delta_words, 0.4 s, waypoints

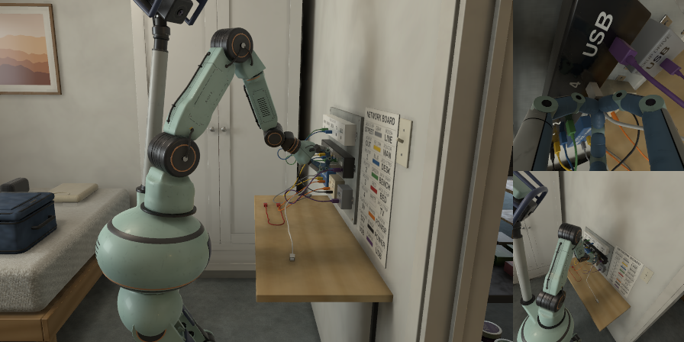R 272 312 1423, 83 50 22, -52 85 3, 0, tips 0 -8 133, 9 3 134, -6 2 135. Base. Camera 1344, 0 23 97, 100 -1 0

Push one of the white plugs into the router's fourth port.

R left 4 tipnear 1 ccw 1 open 7t500511491i483492486m518490483
